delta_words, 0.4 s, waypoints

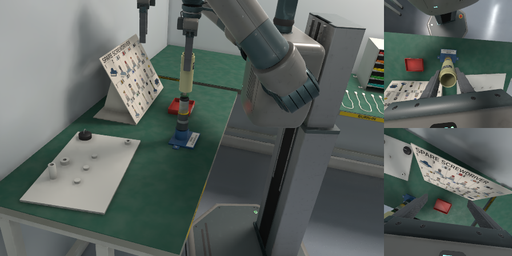R -171 375 1420, 0 100 0, -7 0 100, 128. L 17 394 1150, 0 100 0, -3 0 -100, 46. Camera 701, 4 49 87, 100 -8 0

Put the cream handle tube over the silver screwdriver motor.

R right 0 tipaway 0 L left 1 down 73 close 10
